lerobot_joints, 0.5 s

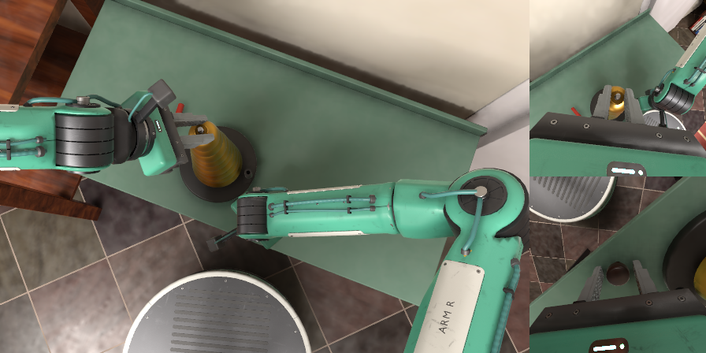R joints 78 23 -126 108 63 -57 -40, 420 -87 21, -1 0 -100, 70 72 -1, 48. L joints 110 34 -121 119 74 -28 32, 542 12 328, 29 -58 -76, -90 -45 0, 21. Torso joints 692. Base. Camera 368 -99 1081, 14 1 -99, 9 -100 1
{"right_j1.pos": 77.8, "right_j2.pos": 23.0, "right_j3.pos": -125.6, "right_j4.pos": 107.5, "right_j5.pos": 63.4, "right_j6.pos": -56.8, "right_j7.pos": -39.8, "right_grip.pos": 44, "left_j1.pos": 110.2, "left_j2.pos": 34.1, "left_j3.pos": -120.7, "left_j4.pos": 119.0, "left_j5.pos": 74.0, "left_j6.pos": -28.2, "left_j7.pos": 31.6, "left_grip.pos": 19, "t1.pos": 691.6, "forward.pos": 0.0, "left.pos": 0.0, "turn_left.pos": 0.0}

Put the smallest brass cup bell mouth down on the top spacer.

{"right_j1.pos": 77.3, "right_j2.pos": 22.7, "right_j3.pos": -125.5, "right_j4.pos": 106.9, "right_j5.pos": 63.2, "right_j6.pos": -57.2, "right_j7.pos": -39.9, "right_grip.pos": 7, "left_j1.pos": 110.1, "left_j2.pos": 33.9, "left_j3.pos": -120.7, "left_j4.pos": 118.8, "left_j5.pos": 74.0, "left_j6.pos": -28.1, "left_j7.pos": 31.5, "left_grip.pos": 35, "t1.pos": 692.3, "forward.pos": 0.0, "left.pos": 0.0, "turn_left.pos": 0.0}
